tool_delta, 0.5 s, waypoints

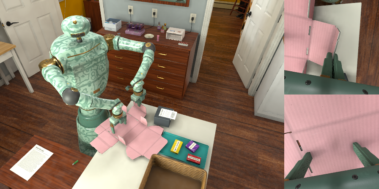R -167 1074 886, 0 100 0, 66 0 75, 99. L -27 1002 1037, 5 100 7, 65 -9 75, 2. Base. Camera 1088, -1 66 75, 100 1 0

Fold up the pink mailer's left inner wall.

R501499513501501500501 L498466468491500500498 B500500500
